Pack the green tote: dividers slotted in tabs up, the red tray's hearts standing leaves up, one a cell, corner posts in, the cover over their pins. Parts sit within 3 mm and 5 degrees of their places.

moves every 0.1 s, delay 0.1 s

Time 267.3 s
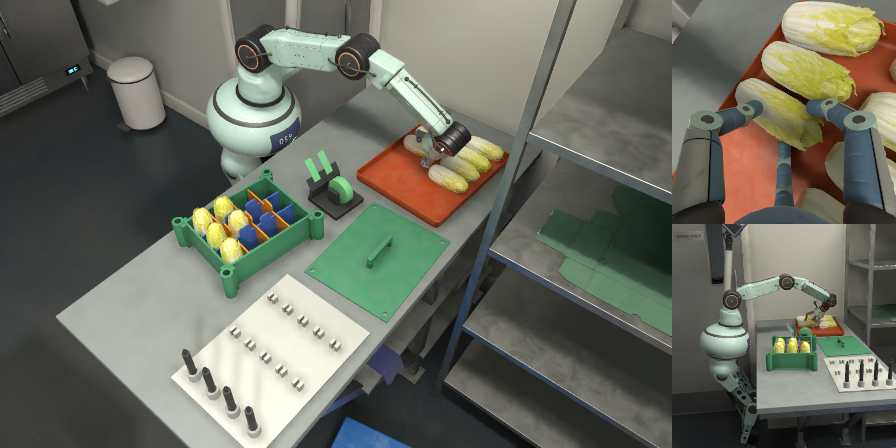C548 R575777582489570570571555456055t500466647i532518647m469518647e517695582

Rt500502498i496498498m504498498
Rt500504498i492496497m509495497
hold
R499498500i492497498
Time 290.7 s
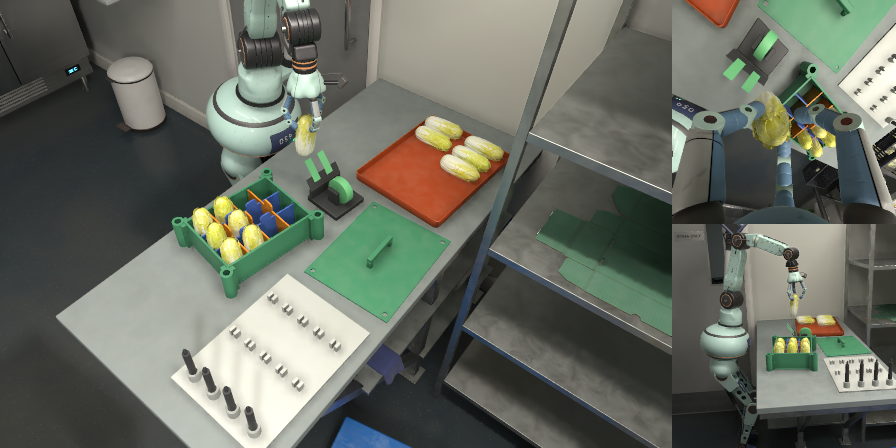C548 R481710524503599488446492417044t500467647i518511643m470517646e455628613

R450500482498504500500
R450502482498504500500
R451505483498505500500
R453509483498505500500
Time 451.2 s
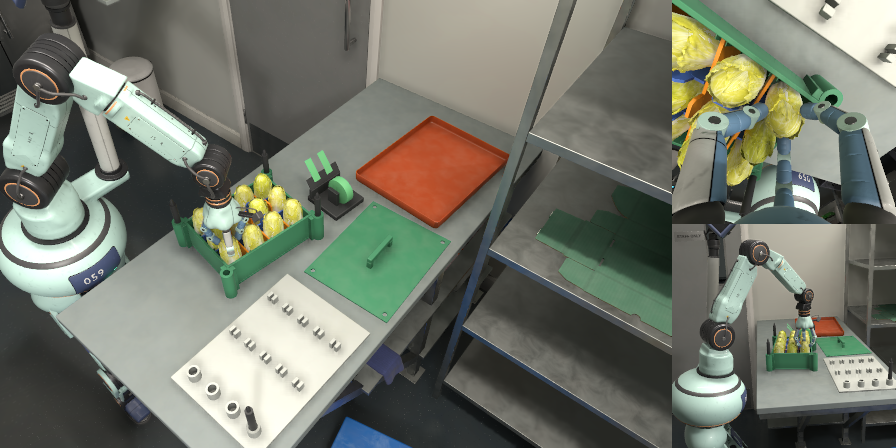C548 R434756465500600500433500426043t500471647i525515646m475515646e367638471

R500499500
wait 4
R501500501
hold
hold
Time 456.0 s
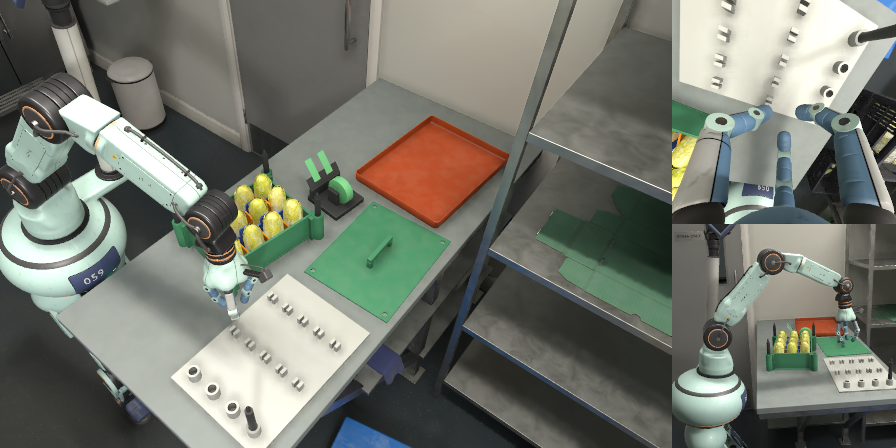C548 R447740405504599490426496433032t500476647i521512647m479512647e373648452

R511501449497503498500
R511502449497502498500
R511503450497502499500
R511505452497502499500
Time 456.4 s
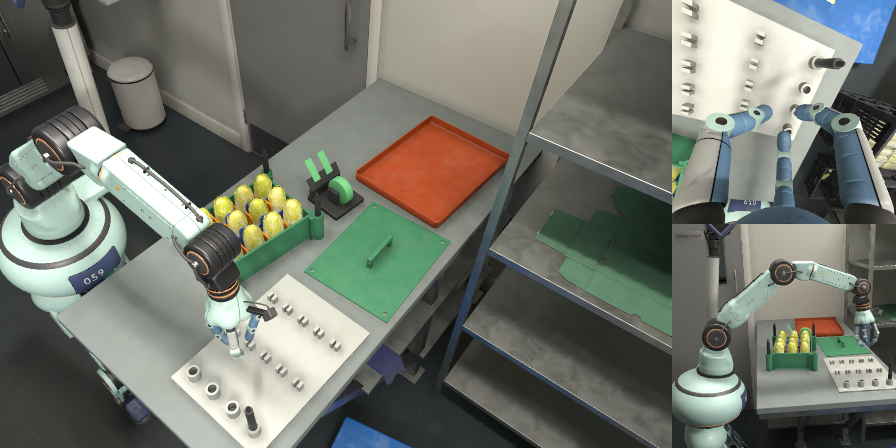C548 R452741386506599486423496436032t500476647i521512647m479512647e379660441

R510508455497502498500
R509511462497502498500
R507513472497502499500
R504511484
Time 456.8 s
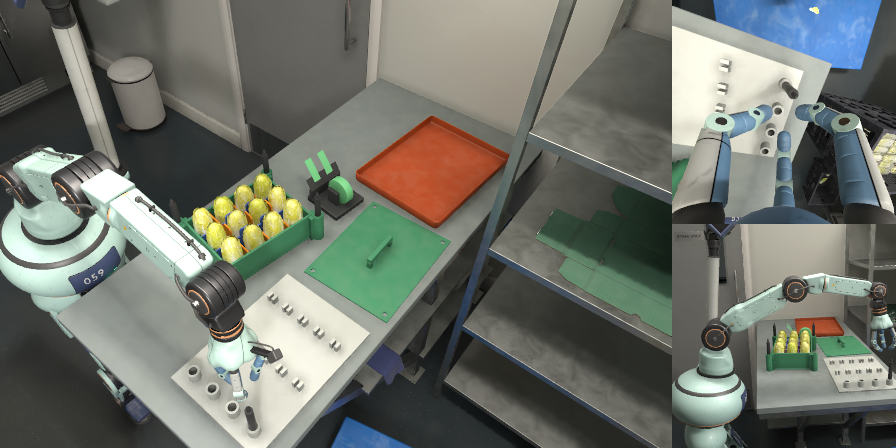C548 R456744364507598482421495439032t500476647i521512647m479512647e385677430

R502506494
R500502499
R500501500
hold
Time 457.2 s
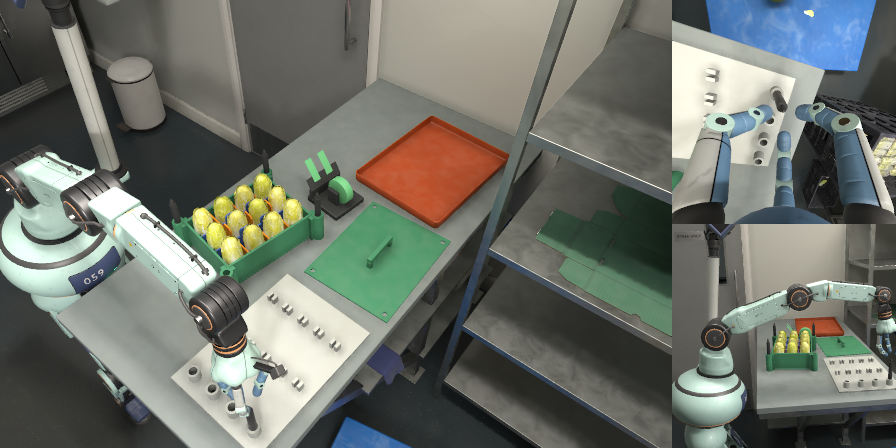C548 R457747359507598481420494440032t500476647i521512647m479512647e386683428

hold
hold
R500503500
R501507499
R501513498
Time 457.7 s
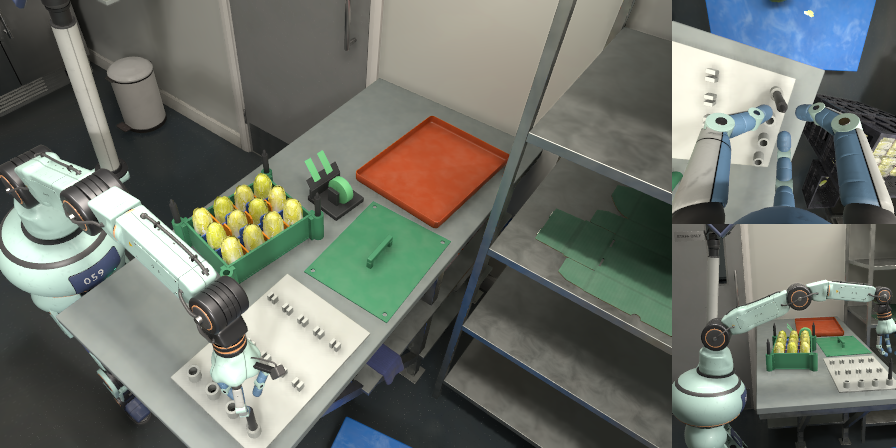C548 R457748359507598480420494440032t500476647i521512647m479512647e386683428

R501517498
R500520498
R501521498
R501520498
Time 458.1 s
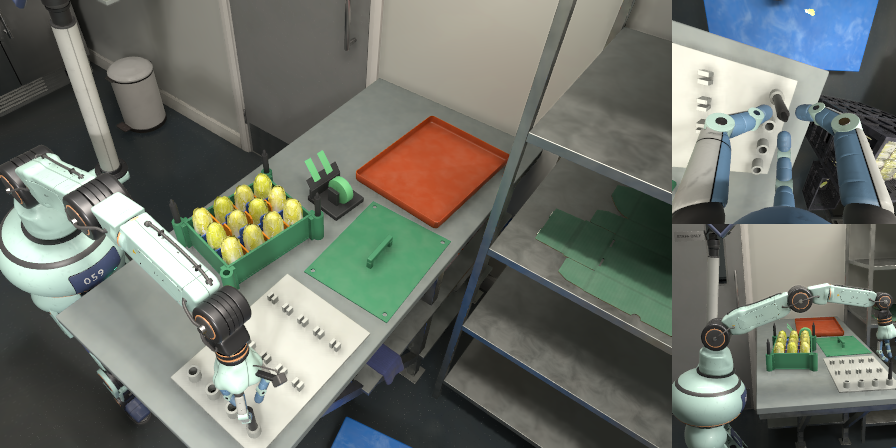C548 R458755359507598481420494440032t500476647i521512647m479512647e387686427

R501517498t500506500i495498500m504497500
R500511499
R500505500t500506500i495497500m505497500
Rt500506500i495497500m505497500
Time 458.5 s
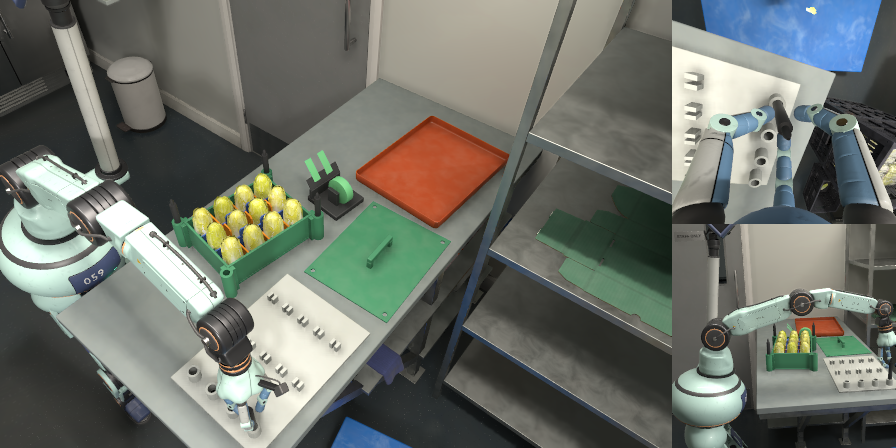C548 R458762358507598481420494440025t500480647i518511647m481511647e388689426

Rt500506500i495497500m505498500
Rt500506500i495497500m505497500
Rt500501499i495497499m501500499
Rt500505497i494497497m506496497
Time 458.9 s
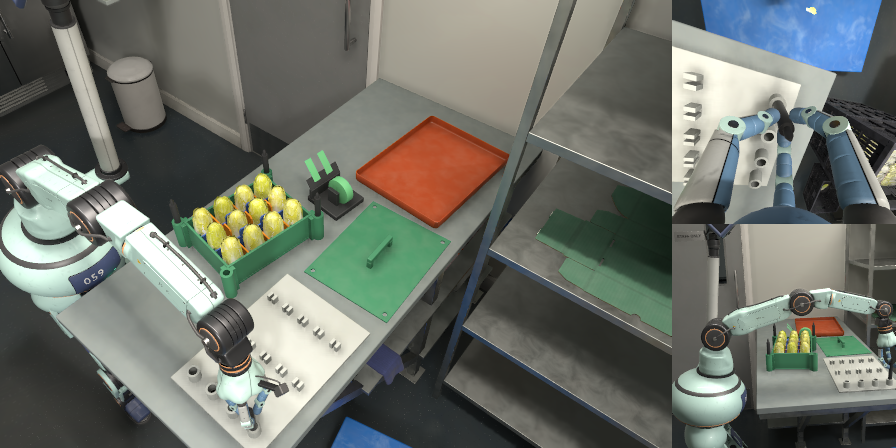C548 R458762358507598480420494440015t500486648i513508647m486509647e388689426

Rt500511494i487492492m514492492
Rt500516492i483490489m519489489
R500495500t500512494i487492491m516491491
R500487500t500512494i486492491
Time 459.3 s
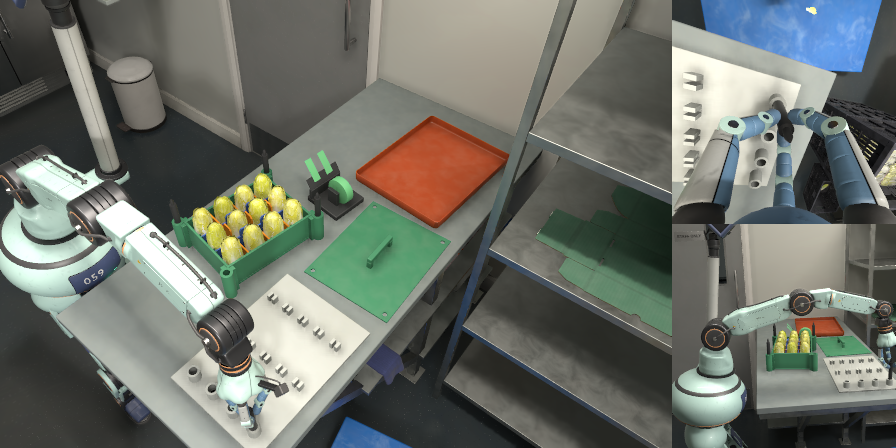C548 R458762358507598480420494440012t500487646i512507647m486508647e388689426

R499475503500499500500
R498467507m516490490
R496462517500498500500t500513494i485491491
R493464527501497500500m517490490
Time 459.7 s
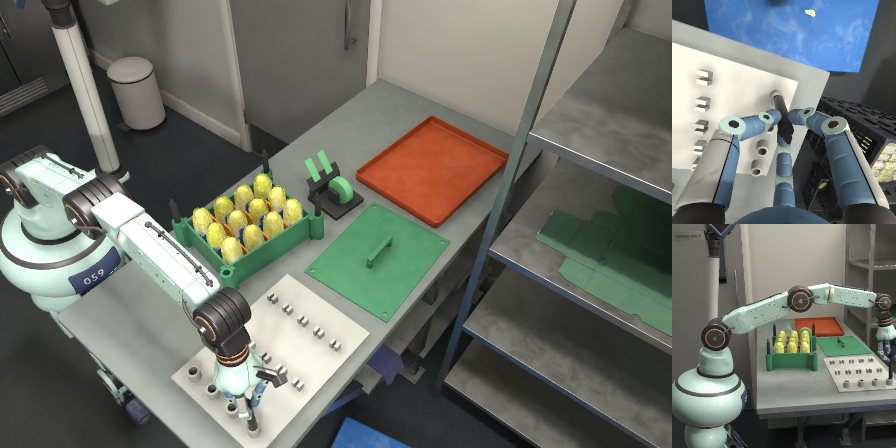C548 R458753359508598480421494439012t500487646i511507646m487508647e387684428

R489466535501496500500t500514493i484491490m518489489
R487471541501496501500t500515491i482490488m520488487
R487475546501496501500t500516491i481489488m520487487
R487479548501496501500
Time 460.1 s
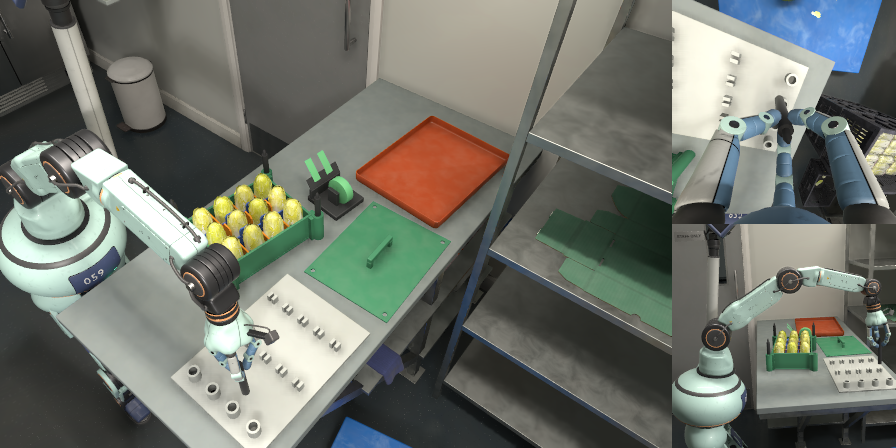C548 R454738374509598482424494435012t500488646i511507646m487508647e380663438

R487482548501496501500
R487484547501497501500
R487486548501497501500
R487487549501496500500
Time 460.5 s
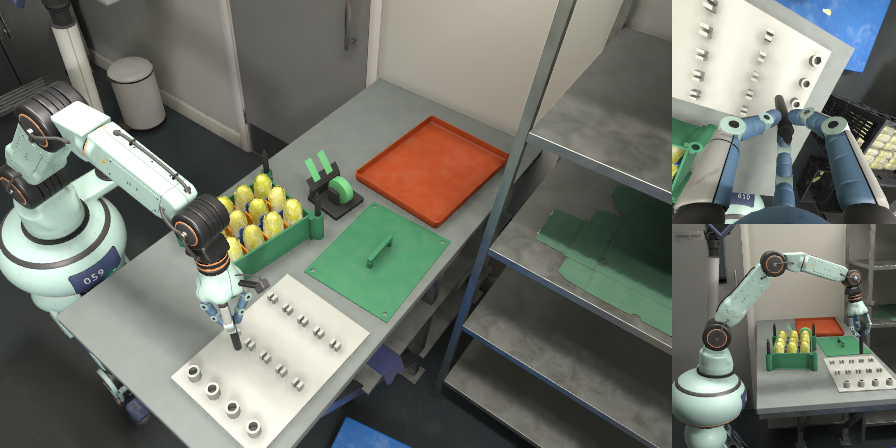C548 R448730394509598482428494431011t500488646i511507646m487508647e371647450

R486488548501496501500
R486489549501496501500
R487491548502497501500
R487492550502496501500
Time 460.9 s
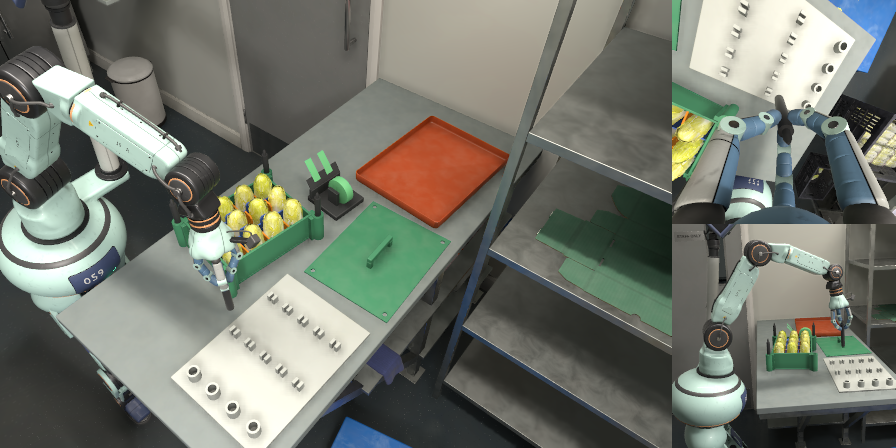C548 R442725415510598483432494426011t500488646i511507646m487508647e361637462

R487494549501496501500
R487496548501496500500
R488502542501497500500
R490509535501498501500
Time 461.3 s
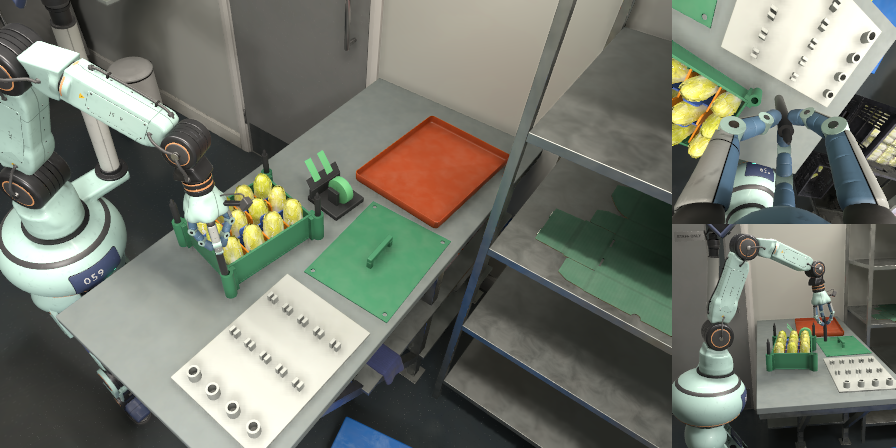C548 R437722434510598484436494423011t500488646i511507646m487508647e351631470

R494517523501498501500
R497521512
R499517504
R500510501
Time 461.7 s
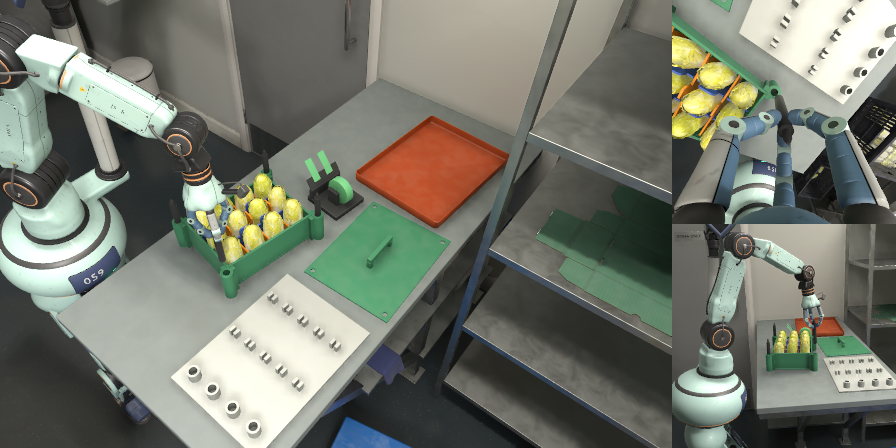C548 R433729448510598485439494421011t500488646i511507646m487508647e349630472

hold
Ri482489488m521487486
hold
hold
hold
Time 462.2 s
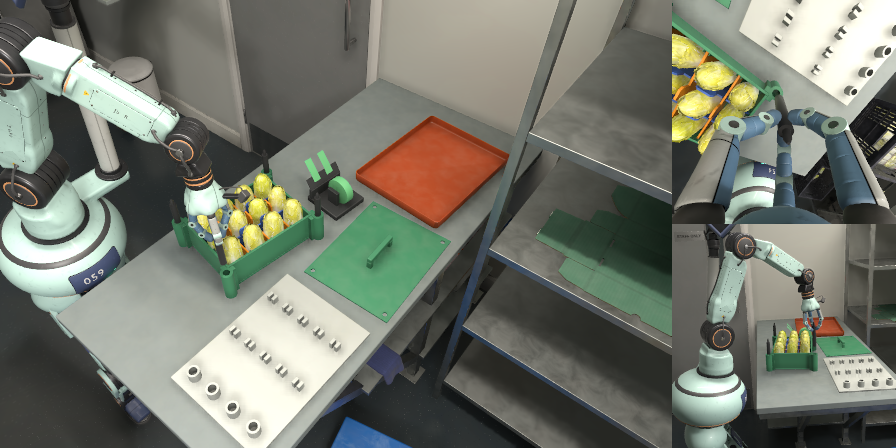C548 R433731448510598486439495421011t500488646i511507646m487508646e350631472

R500502500501500500500
R501505500501500501500
R501509500501500501500
R502512500502500501500
R501515500
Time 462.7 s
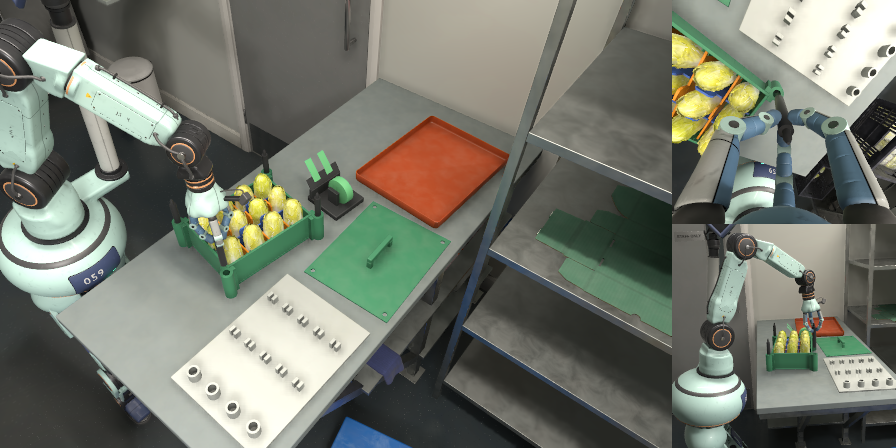C548 R433733448509599487439495421011t500488646i511507646m487508646e352631472

R501516499501500501500
R500514500
R500511500
R500508500
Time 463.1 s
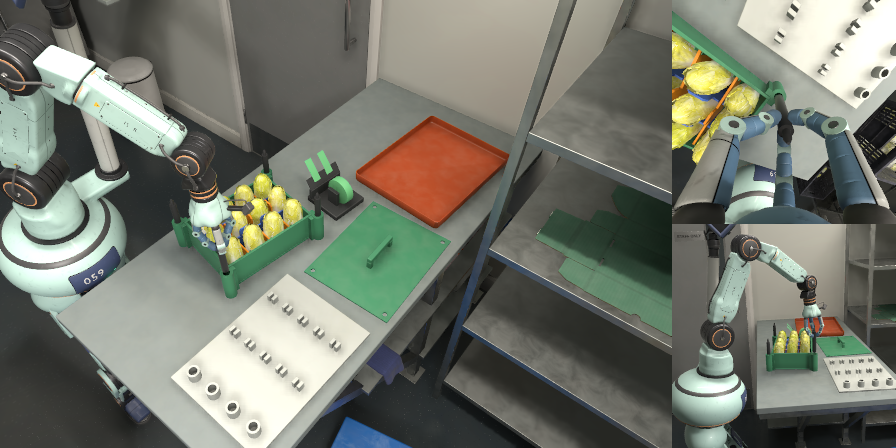C548 R433740448507599489439496421011t500488646i511507646m487508646e356633470

R500506500
R500504500
R500503500
hold
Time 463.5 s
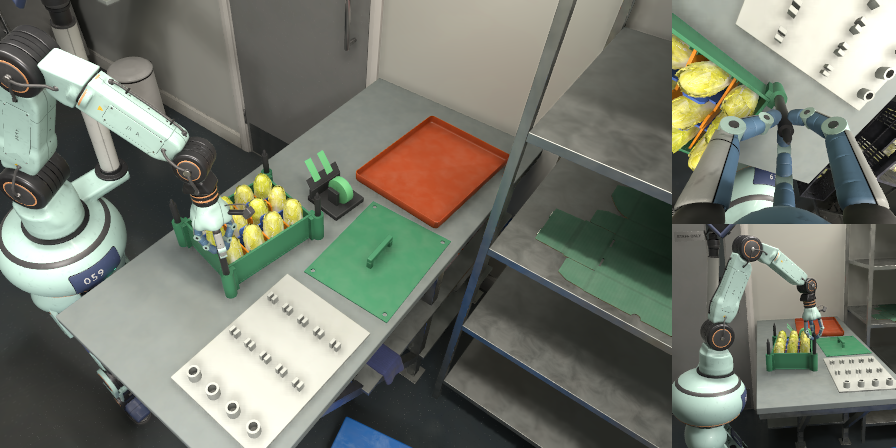C548 R434743448508599489439496421011t500488646i511507646m487508646e357634470

hold
hold
R500503500
R500508500
R500513500
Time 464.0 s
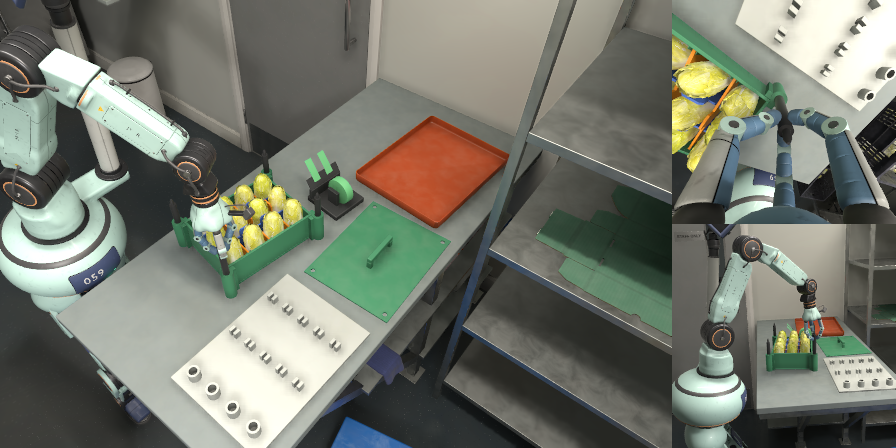C548 R433743448508599489439496421011t500488646i511507646m487508646e357634470

R500516500t499515492i482490488m521486485
R500516500
R500513500
R500508500
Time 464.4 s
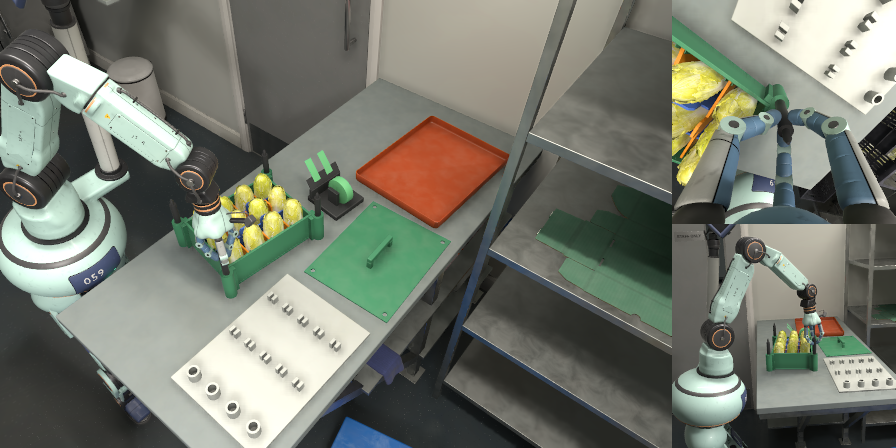C548 R433750448508599489439496421011t500488646i511507646m487508646e361635469

R500505500
hold
hold
hold
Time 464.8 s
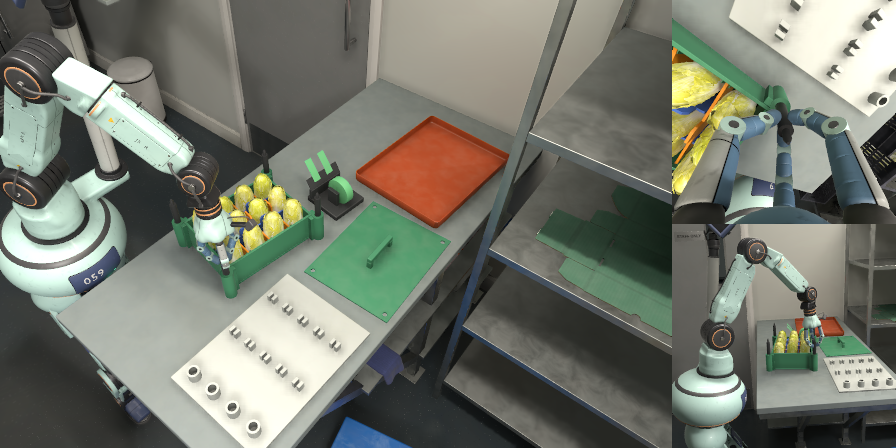C548 R434752448508599489439496421011t500488646i511507646m487508646e362636469

Rt499508496i491495495m511493494
Rt500501500i499500500m501500500
Rt500498500i502501500m498501500
Rt500496500i503502500m497502500
Rt500493499i505503499m495503499
Rt500493500i505503500
Rt500496500i504502500m498501500
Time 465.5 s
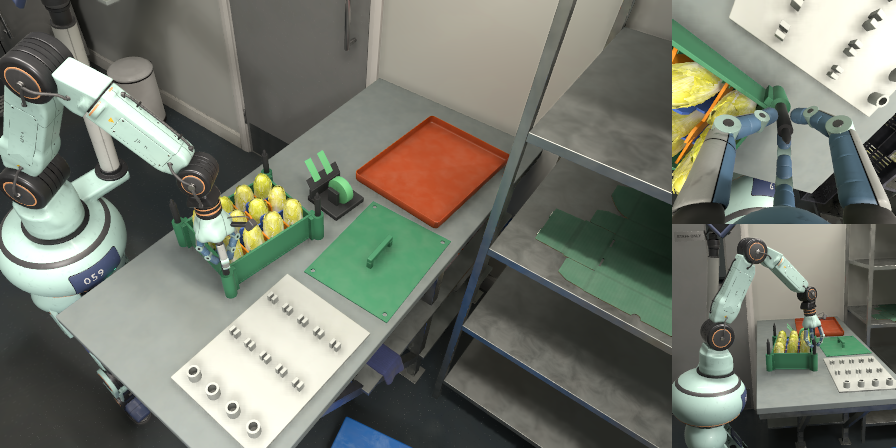C548 R434752448508599489439496421022t500482646i515509646m482510646e362636469

hold
R500498500
R500494500m501499500
R500486500i500500501
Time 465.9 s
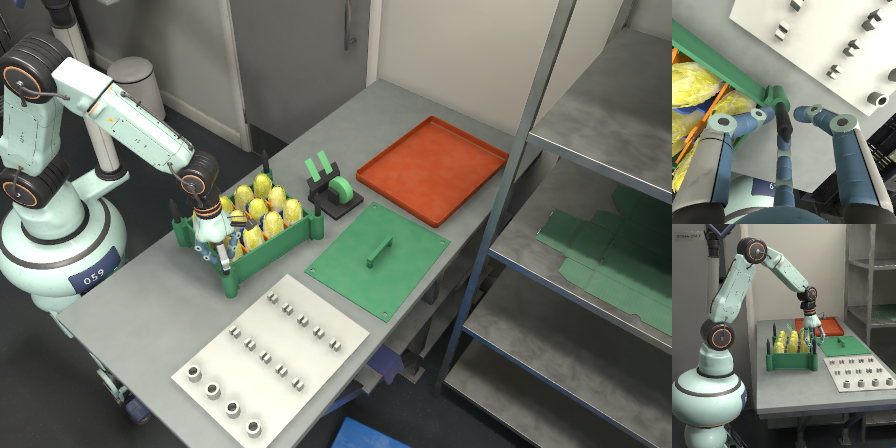C548 R434752448508599489439496421027t500479647i518511646m481511647e362636469

R499477500
R499472500
R500470500
R500474500
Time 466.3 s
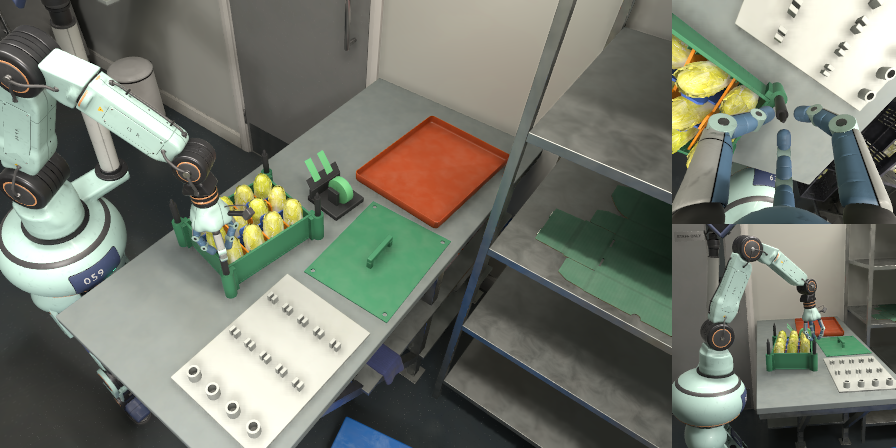C548 R433741448508599489439496421026t500479647i518511647m482510646e357634470

R500483500
R500490500
hold
hold
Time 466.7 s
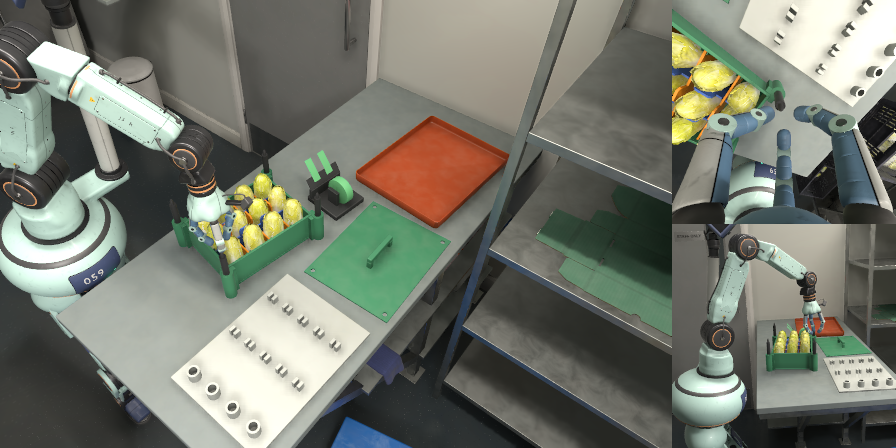C548 R433735448508599489439496421026t500479647i518511647m482510646e353632471

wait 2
B500503500
B500507500
B500512500
B500515500
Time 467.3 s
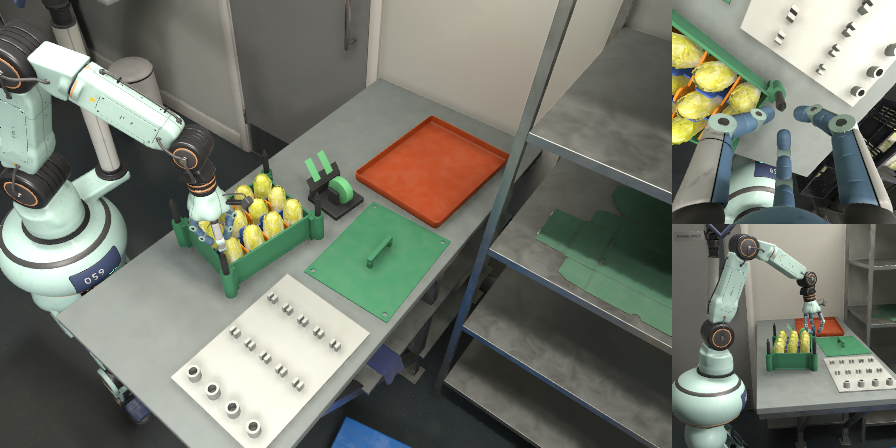C548 R434735449508599489439496421026t500479647i518511647m482510646e354632472

R501500501 B500519500
B500522500
B500525500
B500528500
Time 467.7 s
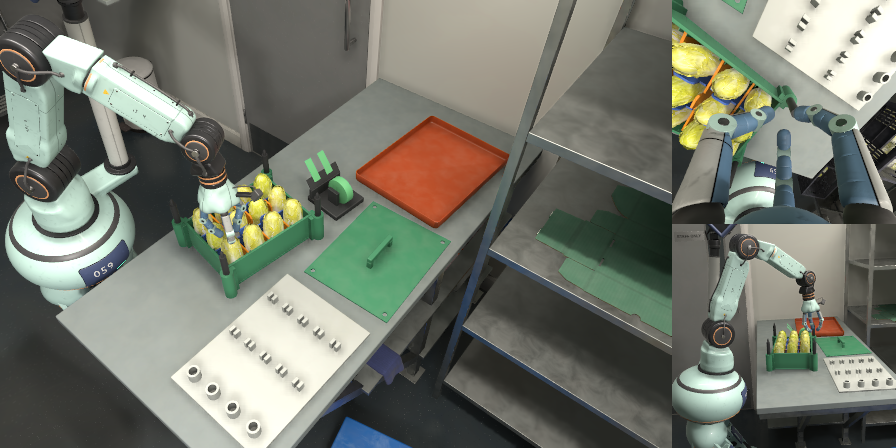C548 R439735455508599489439496421026t500479647i518511647m482510646e359632478

B500530500
B499532500
B499534500
B500536501
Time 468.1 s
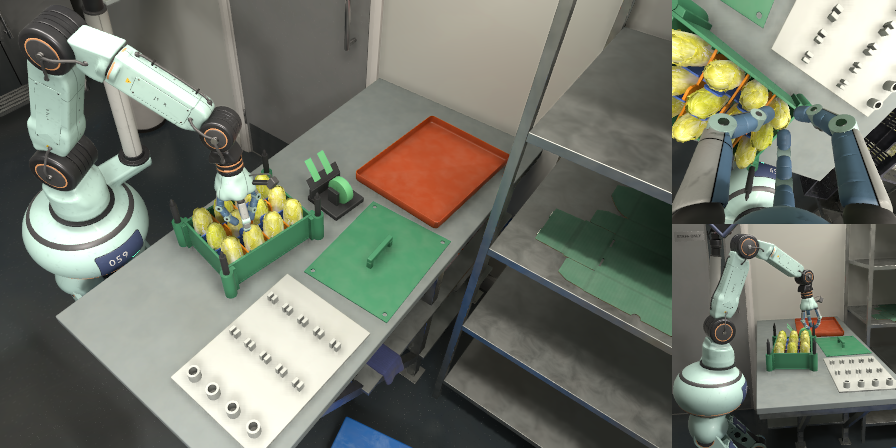C548 R447735465508599489439496421026t500479647i518511647m482510646e367632488

B500537501
B500538500
B500538500
B500540500
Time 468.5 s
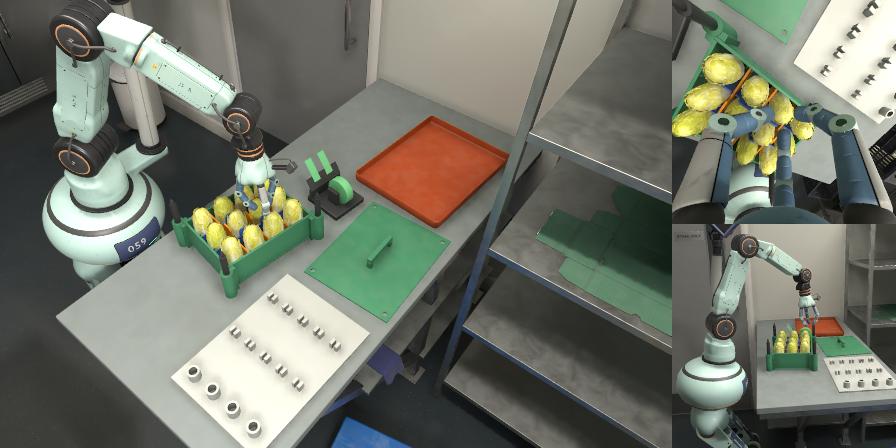C548 R456735476508599489439496421026t500479647i518511647m482510646e377632501

B500539500
B500539500
B499537500
B499535500
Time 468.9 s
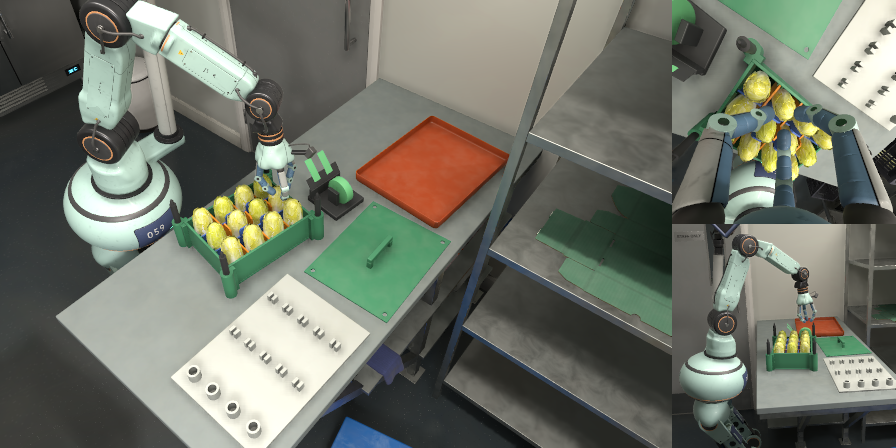C548 R468735491508599489439496421026t500479647i518511647m482510646e387632514

B500534500
B500531500
B500529500
B500526500
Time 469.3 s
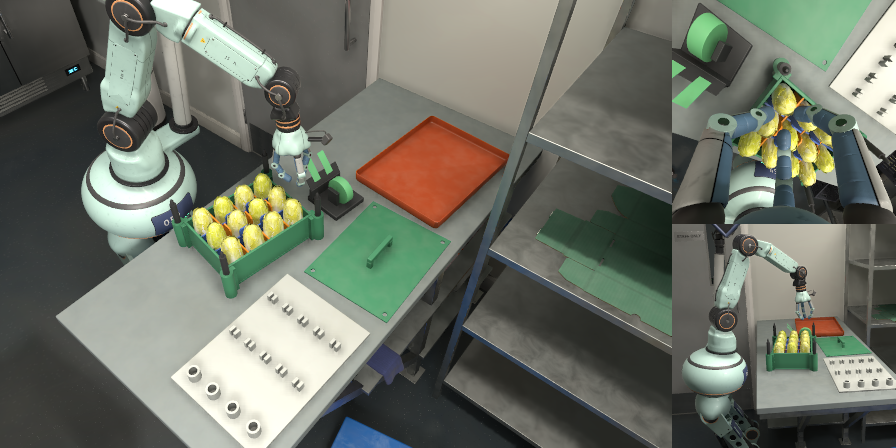C548 R477735503508599489439496421026t500479647i518511647m482510646e396632526

B500523500
B500520500
B500517501
B500513501
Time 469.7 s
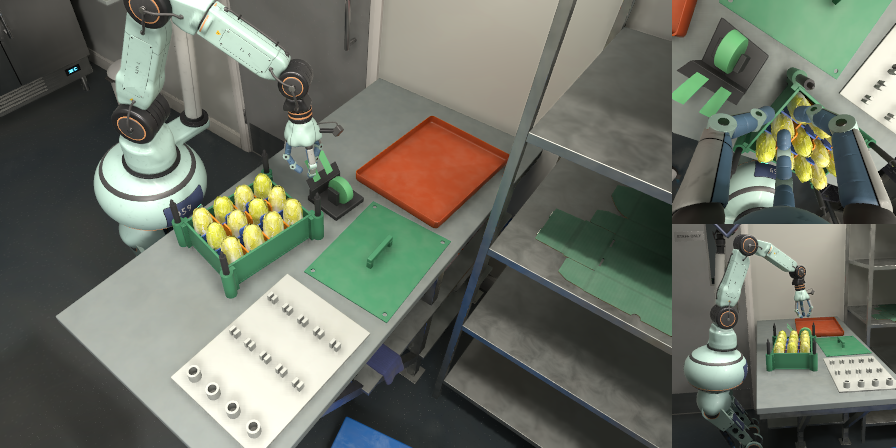C548 R483735511508599489439496421026t500479647i518511647m482510646e403632534

B500510500
B500506499
hold
hold
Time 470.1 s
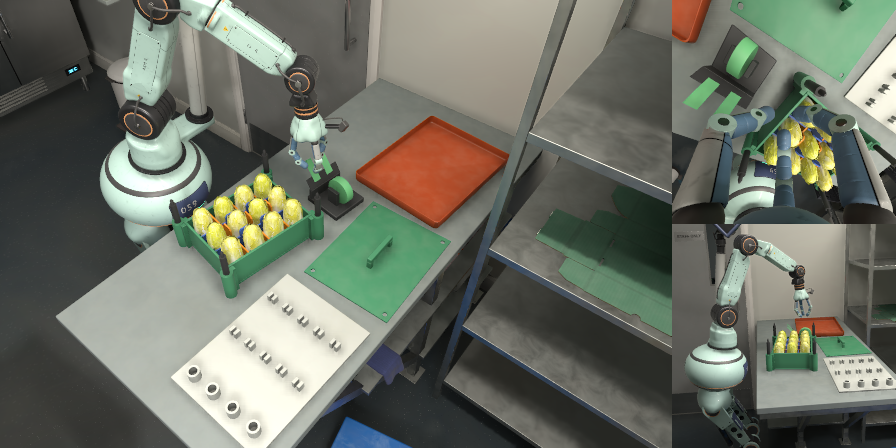C548 R486735514508599489439496421026t500479647i518511647m482510646e406632537

hold
R503500498500498500500
R506501496500495501500t500494500i505502500m495503500
R512502491500490501500
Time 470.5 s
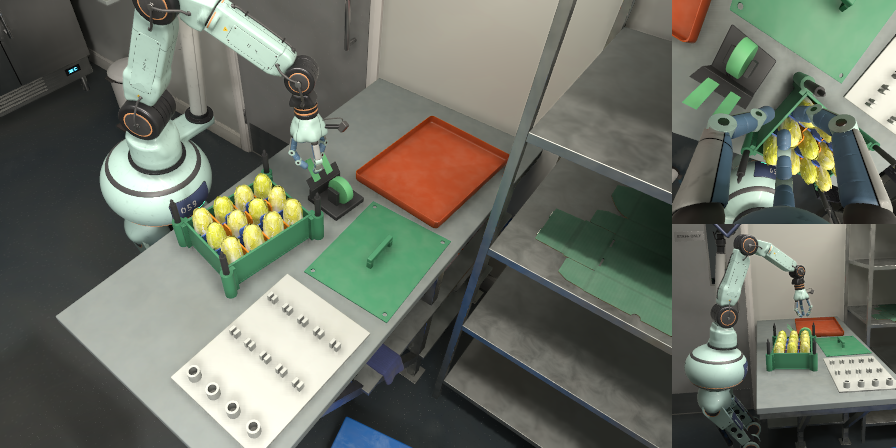C548 R486735514508599489440496420026t500479647i518511647m482510646e406632537

R517502487500486501500
R520503484500484501500i502501500
R521504484500483502500
R521504483500482502500
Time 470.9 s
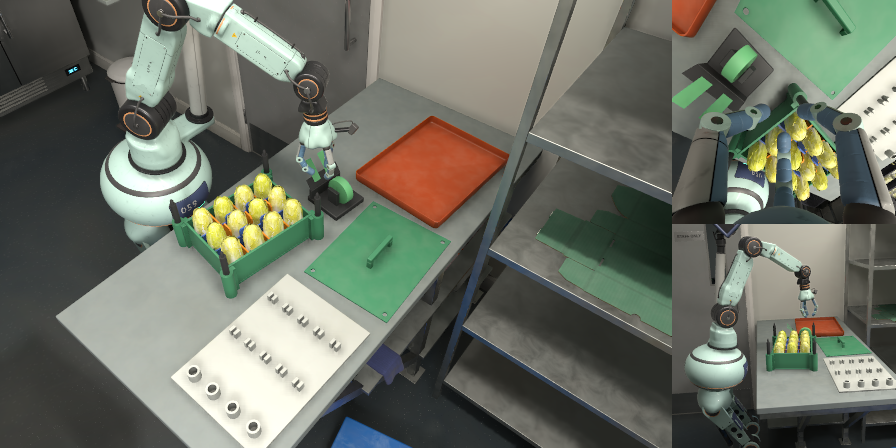C548 R493736509508599491456495410037t500473647i523513647m477513646e412635535

R522505483500482501500
R522506483500482501500
R522506483500482501500
R521507484500482502500
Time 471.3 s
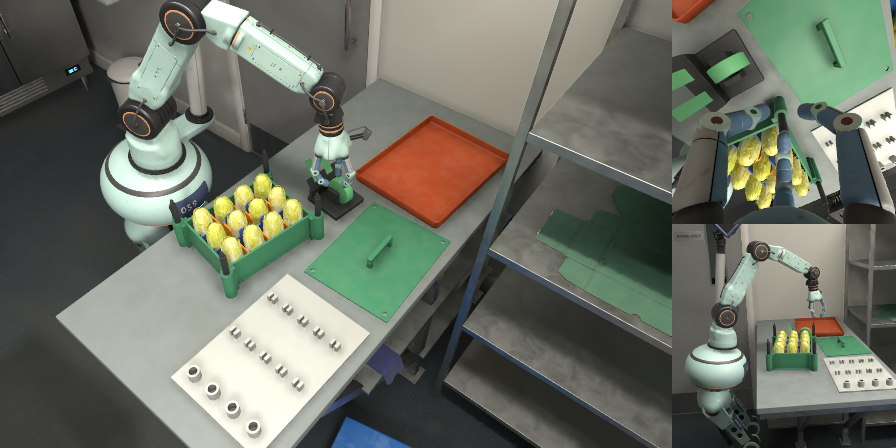C548 R502738502507600493482495402037t500473647i523513647m477513646e421641530

R520507485500483501500
R520508484500483501500
R521509483500482501500
R521510484500482502500
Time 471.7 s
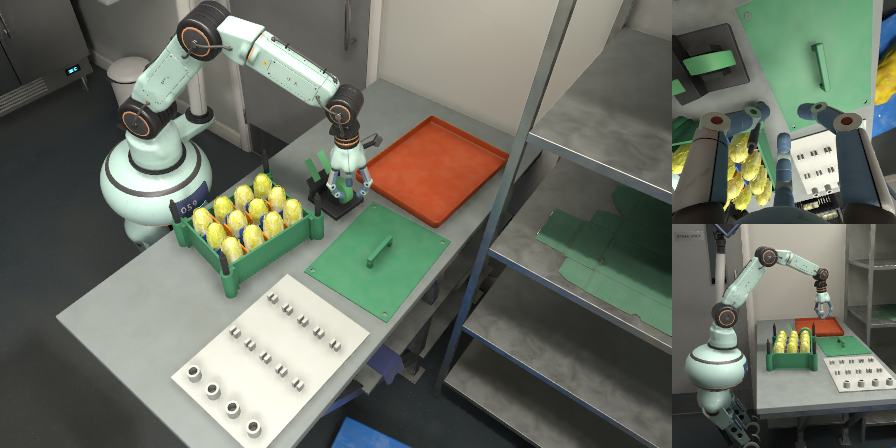C548 R511741495506600495508495400037t500473647i523513647m477513646e430649526

R521510485500482502500
R520511485500482501500
R519513485500482501500
R519514485500482501500
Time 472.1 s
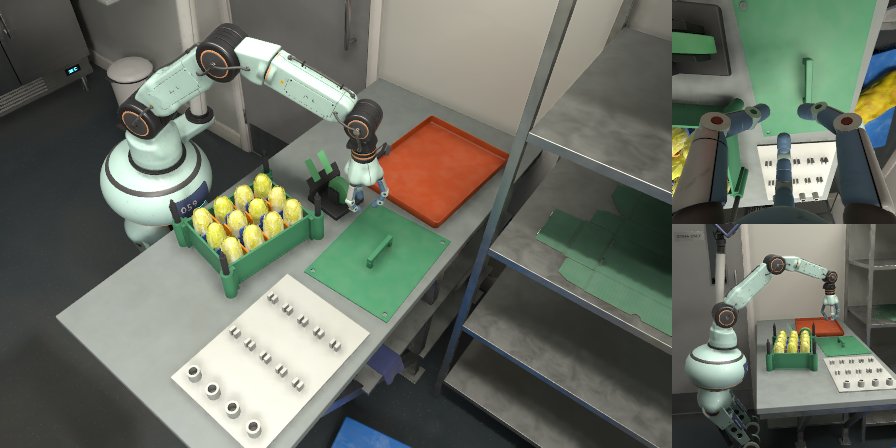C548 R520745488504600498535496406037t500473647i523513647m477513646e439660521

R519515486500482502500
R517517487500483502500
R515519489500483501500
R513522490500482501500
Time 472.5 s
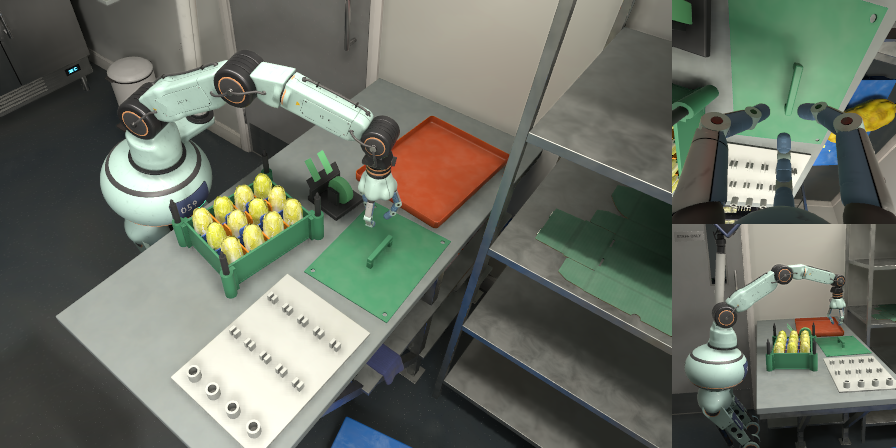C548 R528752482502600499559498419037t500473647i523513647m477513646e448674516

R510523492500483501500
R507523495500486501500
R504521497500489501500
R502514499500494500500
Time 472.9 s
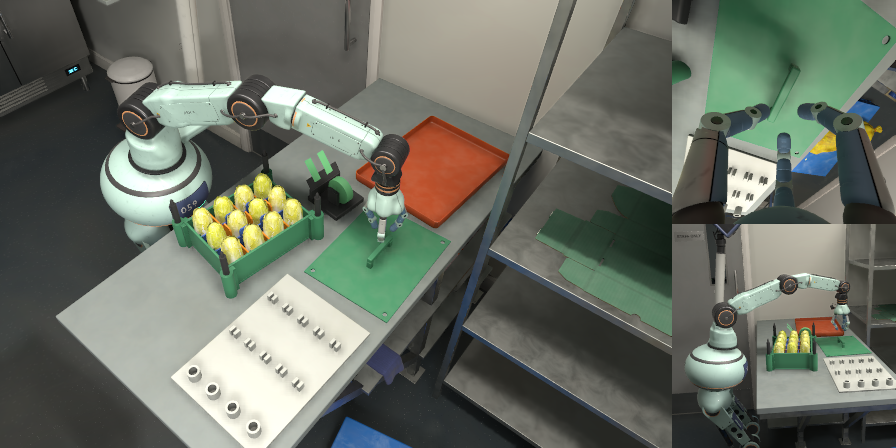C548 R532761479500600500577500436037t500473647i523513647m477513646e453687513

R501508500
R500504500
hold
hold
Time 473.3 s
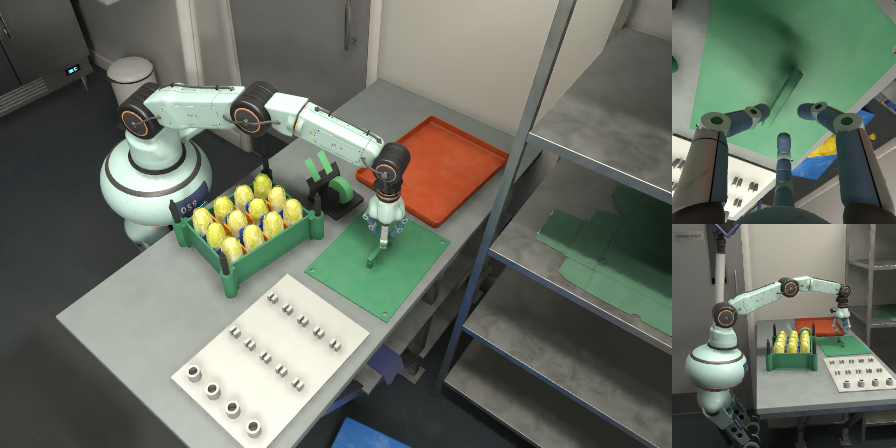C548 R533766479500600500580500440037t500473647i523513647m477513646e454690513

hold
hold
R499504500
R499510500
R499516499
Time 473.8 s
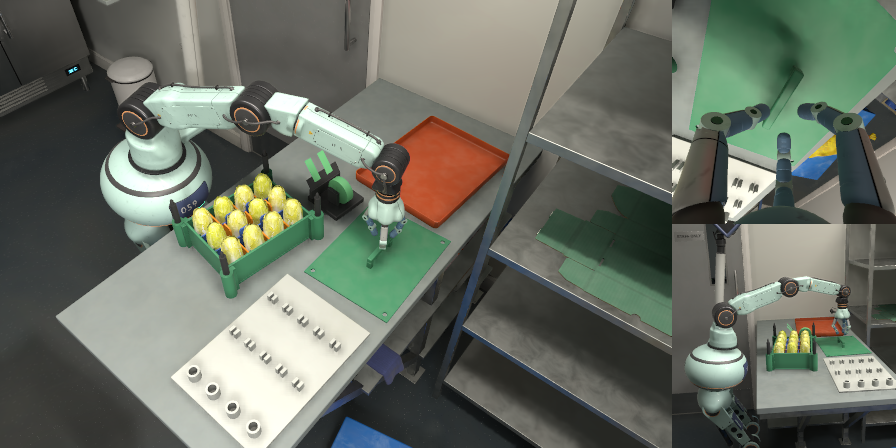C548 R533767479500600500580500440037t500473647i523513647m477513646e454690513

R499520499
R499521500
R500520500t500506500i494497500m505497500
R500514500t500512500i489494500m510494500
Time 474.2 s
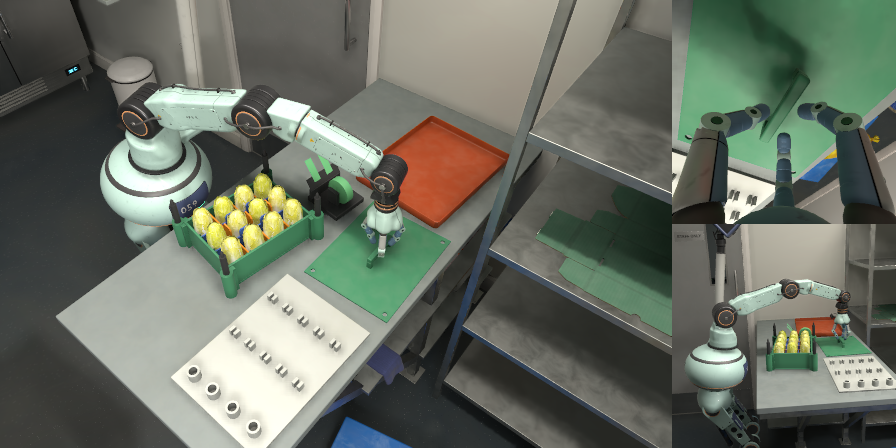C548 R532775479500600500580500440037t500473647i523513647m477513646e454692513

R500508500t500512500m510494500
Rt500504498i494496497m505497498
Rt500512493i484490489m515491490
Rt500521487i473483479m526484480
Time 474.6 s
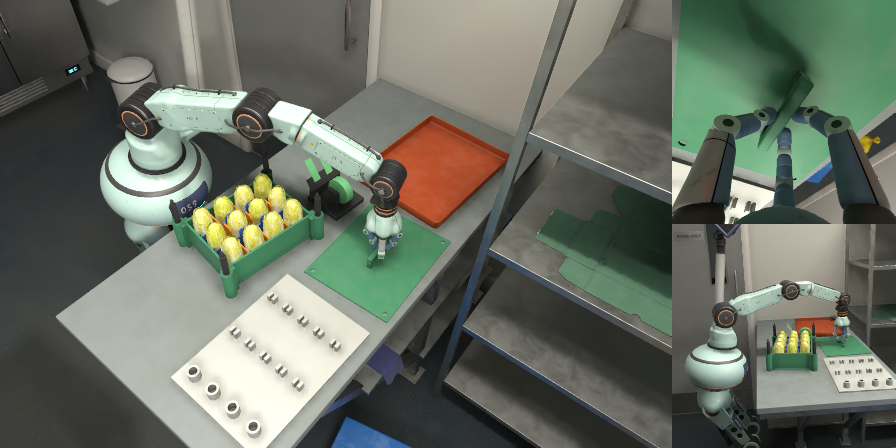C548 R532778479500600500580500440020t500481647i515509647m485510647e455694512

Rt500527483i470481475m529481476
R500498500t500527483i477482480m522482481
R500493500t500528482i480481482m519482483
R500487500i481480483m518481484
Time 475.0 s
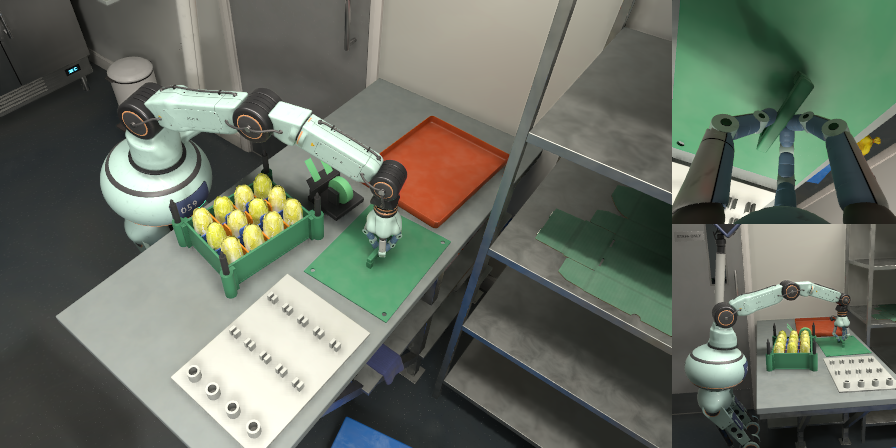C548 R532778479500600500580500440009t500483645i506508642m494508642e455694512

R500476500t500528483
R500467500t500527483i482479482m518480483
R500460500
R500457500
